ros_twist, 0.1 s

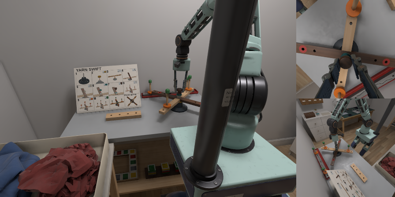R 515 -13 141, 0 1 -100, 36 93 1, 33. Base. Camera -299 287 487, 89 -11 -44, -14 -99 -3

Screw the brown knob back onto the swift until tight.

twist: {linear: {x: -0.002, y: -0.003, z: -0.001}, angular: {x: -0.05, y: 0.02, z: -2.17}}
gripper: {position: 0.023}
cmd_vel: {linear: {x: 0.000, y: 0.000}, angular: {z: 0.00}}
